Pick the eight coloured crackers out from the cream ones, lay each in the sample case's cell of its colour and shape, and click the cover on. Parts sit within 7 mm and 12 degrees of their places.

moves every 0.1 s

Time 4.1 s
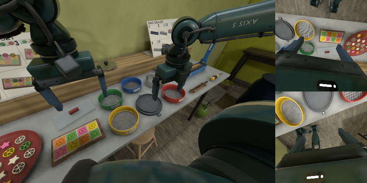C541 R527569324500600500589500545110e597500303 L460555300500600500410500456110e395516263 E474541

hold
hold
E505500
E524500
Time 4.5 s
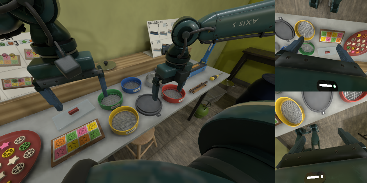C541 R527569324500600500589500545110e597500303 L460555300500600500410501456110e395516264 E474541

E555501
E590501
E619501
E636501
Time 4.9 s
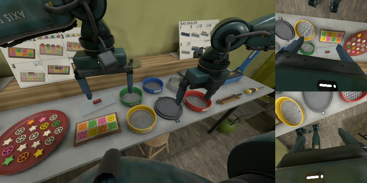C541 R548569315500600500597500523110e612500278 L477555307500600500403500478110e406516286 E488542

E640501
E628502
E602501
E566501
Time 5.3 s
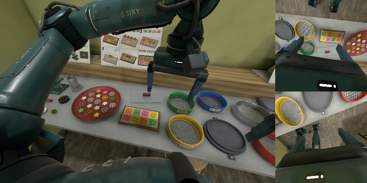C542 R588569270500600500593500463110e618500203 L525555305500600500407500538110e455515329 E523542

hold
hold
hold
hold
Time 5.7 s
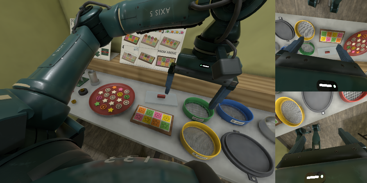C542 R592569259500600500588500452110e614500189 L534555301500600500413500549110e467515334 E530542

hold
hold
L494506507500498500496
L488512515500495500488
L478521526500491500500
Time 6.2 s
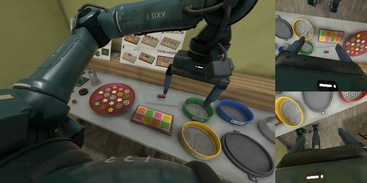C542 R592569259500600500588500452110e614500189 L532557304500600500411500546099e464517335 E530542

L471528534500488500489
L466533540500487500500
L464535543500486501490
L463536544500485501500
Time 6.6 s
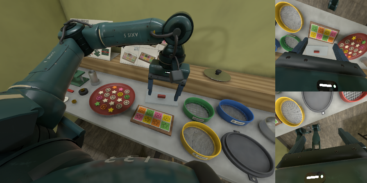C542 R592569259500600500588500452110e614500189 L519570319500600500404501529080e447526339 E530542

L463536543500485500490e454518497
L463535543500486500500
L463535543501485501490
L464535543501485501500
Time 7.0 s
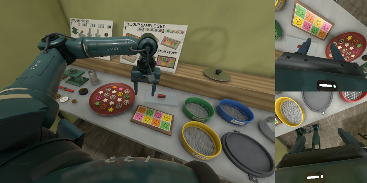C542 R592569259500600500588500452110e614500189 L504584337500600499400500508061e428534336 E530542

L463536543500485501490
L463535543500486500500
L463535543501486500492
L466534540501487500500
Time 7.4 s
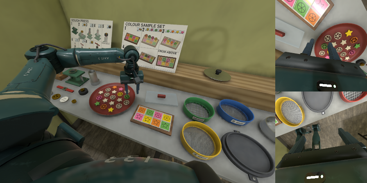C542 R592569259500600500588500452110e614500189 L489599355500600499401500487044e417541332 E530542

L469533536501489501500
L478527526501493501500
L487519515e498501499
L495510506e500498500
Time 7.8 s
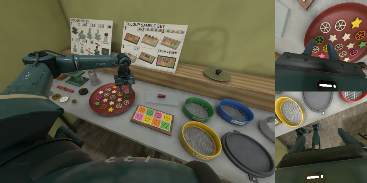C542 R592569259500600500588500452110e614500189 L480609366500600500403499476044e414544331 E530542

L498503503
hold
L500500500
hold
hold
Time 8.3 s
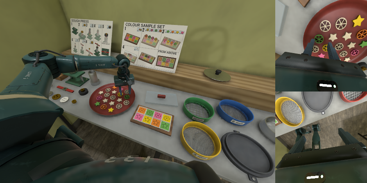C542 R592569259500600500588500452110e614500189 L479612367500600500403500476044e414544331 E530542

L503510501500501500500
L506519502500503500500
L505520502
L503513501
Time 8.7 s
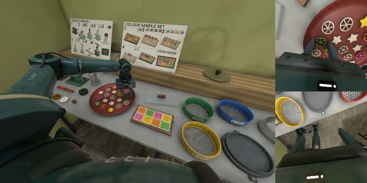C542 R592569259500600500588500452110e614500189 L480618368499600500402499479044e416546332 E530542

L500508501
L500506500
hold
hold
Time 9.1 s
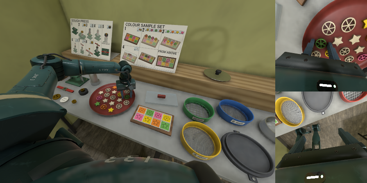C542 R592569259500600500588500452110e614500189 L480620368500600500402500479044e417547332 E530542

hold
L500500500500500500488
hold
hold
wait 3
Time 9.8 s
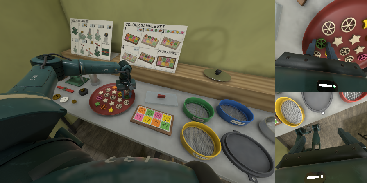C542 R592569259500600500588500452110e614500189 L480620368500600500402500479034e417547332 E530542

L500490500
L502480499
L510471491500503500500
L520470480500506500500
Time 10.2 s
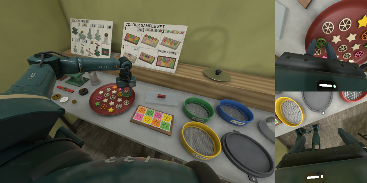C542 R592569259500600500588500452110e614500189 L482613367500600500402500480034e416545332 E530542

L532479468500509500500
L541491460499512500500
L545499456499513500500
L544501456500513500500
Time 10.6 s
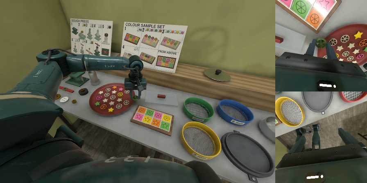C542 R592569259500600500588500452110e614500189 L497608351500600500400500496034e424544335 E530542

L541502457500512500500e535500510
L538504461500511500500e533501508
Re500500500 L528507472499507499500e527503505
L517510483499503499500
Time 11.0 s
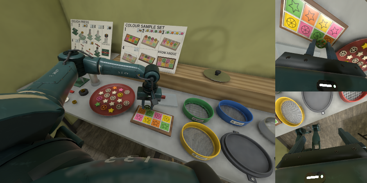C542 R592570259500600500588500452110e614500190 L512610336500600500401500511034e437546339 E530542

L507508493
L503502497
hold
hold
hold
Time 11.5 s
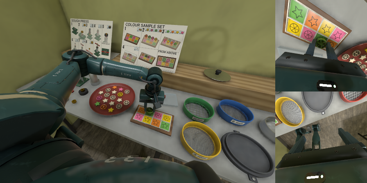C542 R592569259500600500588500452110e614500189 L514611334500600500401500511034e440546339 E530542

L502506502
L503512503
L502513502
L501509500
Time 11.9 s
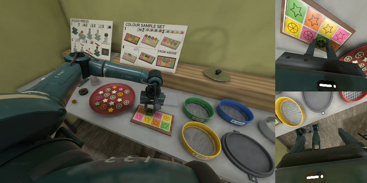C542 R592569259500600500588500452110e614500189 L515615335500600500401500511034e440548339 E530542

L500506499
L500504500500501500506
hold
hold
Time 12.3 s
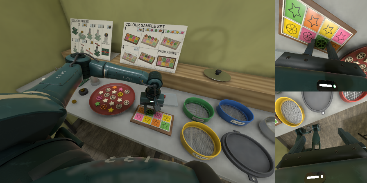C542 R592569259500600500588500452110e614500189 L515616334500600500401500512040e441549339 E530542

hold
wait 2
L500489500500499500500
L496479502500498500500
L477478509501492500500
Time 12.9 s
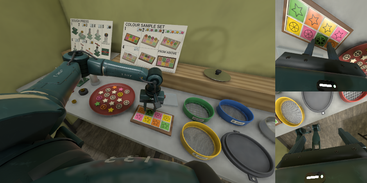C542 R592569259500600500588500452110e614500189 L514611335500600500400500510040e440547339 E530542

L456485517500485500500
L442492522500480500500
L437497523500479500500
L436500524500478501500
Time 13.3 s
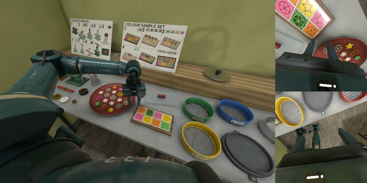C542 R592569259500600500588500452110e614500189 L490608344500600500402500481040e419544333 E530542

L435501524500478501503
L436501524500478500500
L435500524500478500500
L436499524500478500500
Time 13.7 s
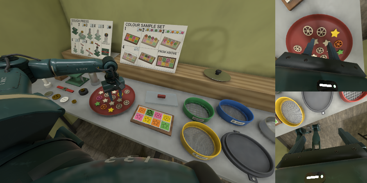C542 R592569259500600500588500452110e614500189 L467608353501600500411501455043e399544320 E530542

L435501524500478501500
L439504523500480501500
L445507521500483501500
L461512514500489500500
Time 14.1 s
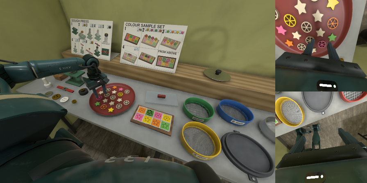C542 R592569259500600500588500452110e614500189 L439610363500600500429500430043e389543310 E530542

L478515508
L491511503
L497505502
hold
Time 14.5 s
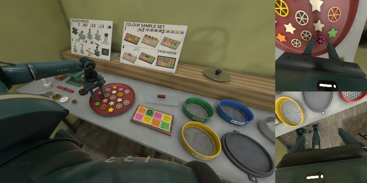C542 R592569259500600500588500452110e614500189 L435614365500600500430500428043e388543308 E530542

hold
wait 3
L501500500
hold
hold
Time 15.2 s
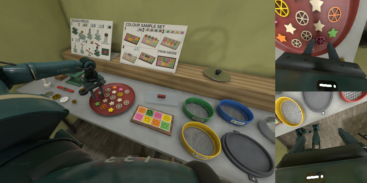C542 R592569259500600500588500452110e614500189 L436614365500600500430500429043e388543308 E530542

hold
L500505501
L500510502
L500512502
L500511501
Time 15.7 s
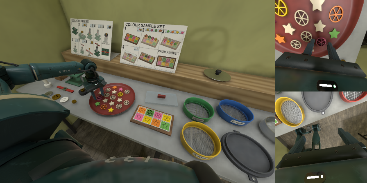C542 R592569259500600500588500452110e614500189 L436617365500600500430500429043e389544309 E530542

L500508500
L500506500
hold
L500501500
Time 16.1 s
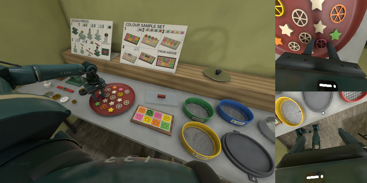C542 R592569259500600500588500452110e614500189 L436620366500600500430500429043e389544310 E530542

hold
L500500500500500500488
hold
hold
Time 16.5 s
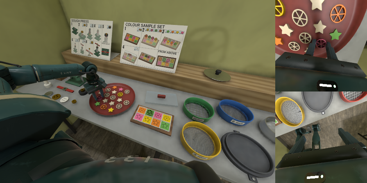C542 R592569259500600500588500452110e614500189 L436620366500600500430500429034e389544310 E530542

hold
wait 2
L500489500
L503478499
L516471494
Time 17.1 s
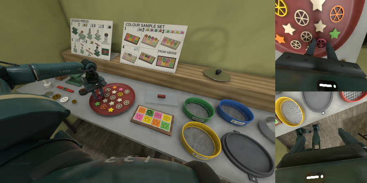C542 R592569259500600500588500452110e614500189 L436617366500600500430500429034e389543309 E530542

L532471488500498500500
Re500500499 L549481481e513497516
L560492477500497500500e521498524
L565499475500497500500e528499529
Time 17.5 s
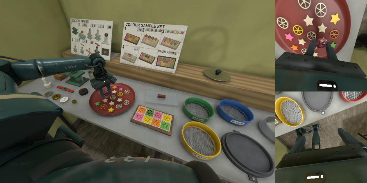C542 R592569259500600500588500452110e614500189 L454607358500600500432500427034e393542315 E530542

L566501475500497500500
L566500475500497500500
L565500474500497500500
L566500475500497499500
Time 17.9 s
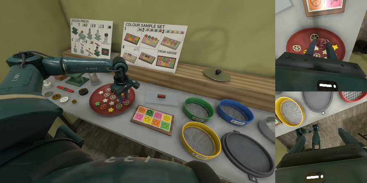C542 R592569259500600500588500452110e614500189 L481607348499600500435500424034e409544328 E530542

L565501475500497499500e556500527
L565500475500497499500e560499523
L565500475500497500500e562501518
L562502475500497499500
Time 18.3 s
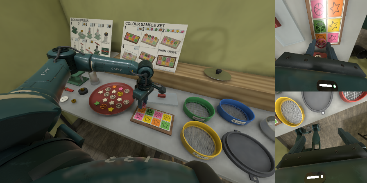C542 R592568259500600500588500452110e614500189 L505606339499600500438500421034e434543338 E530542

L555506478
L539510485500499499500
L523512491500499500500
L509510496
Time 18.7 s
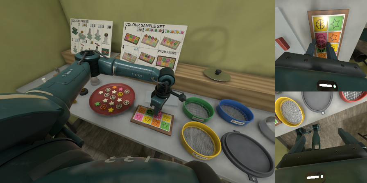C542 R592569259500600500588500452110e614500189 L524610331500600499440499420034e451547340 E530542

L503505499
hold
hold
L500500500
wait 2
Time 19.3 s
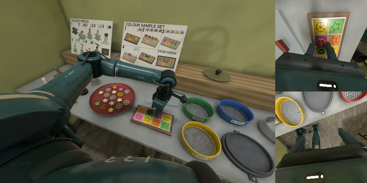C542 R592569259500600500588500452110e614500189 L526612330500600500441499420034e452547340 E530542

L500503500
L499507500
L499509500
L500508500
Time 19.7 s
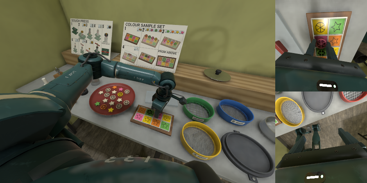C542 R592569259500600500588500452110e614500189 L526615330500600500441499420034e452549340 E530542

L500506500
L500504500500500500506
L500502500
hold
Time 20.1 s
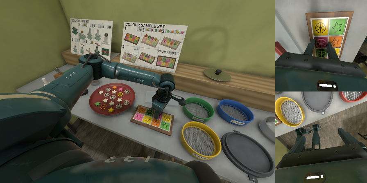C542 R592569259500600500588500452110e614500189 L526616330500600500441499420040e452549340 E530542

hold
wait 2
L500490500
L496480501
L478478505500496500500
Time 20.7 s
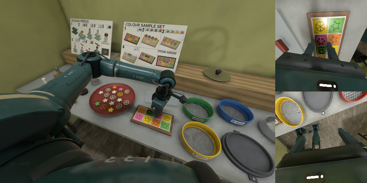C542 R592569259500600500588500452110e614500189 L525611330500600500441500419040e451548340 E530542

L458483509500493500500
L443491512500491500500
L438497513500490500500
L436500514500489500500
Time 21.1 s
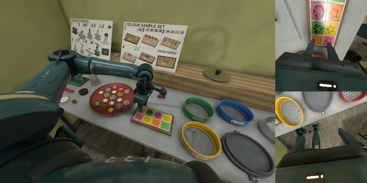C542 R592569259500600500588500452110e614500189 L501608335500600500452500412040e430545337 E530542

L436500514500490500503
L436500514500490501500
L436500513500490501500
L436500513499489501500
